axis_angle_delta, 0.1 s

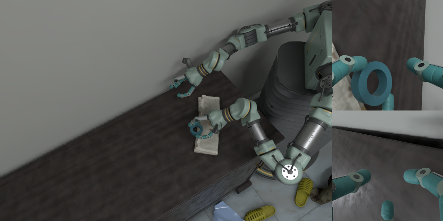R 680 208 928, 72 37 -59, -52 -28 -81, 50, tips 0 -33 147, 29 16 147, -29 17 147. L 545 396 920, 79 25 -55, 53 16 83, 60, tips 0 37 146, 34 -19 147, -33 -19 147. Camera 462 896 1908, 20 -48 -85, -96 -26 -9

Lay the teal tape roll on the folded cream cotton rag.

right position: 0.0 0.0 0.0; gripper: 5.0; thumb: 0.0 0.0 0.0; index: 0.0 0.1 0.0; middle: 0.0 0.0 0.0
left position: -3.2 -5.3 0.1; rotation: -0.02 0.01 -1.00 3.5; gripper: 4.5; thumb: 0.0 0.0 0.0; index: -1.8 0.3 -0.4; middle: 1.7 0.2 -0.4
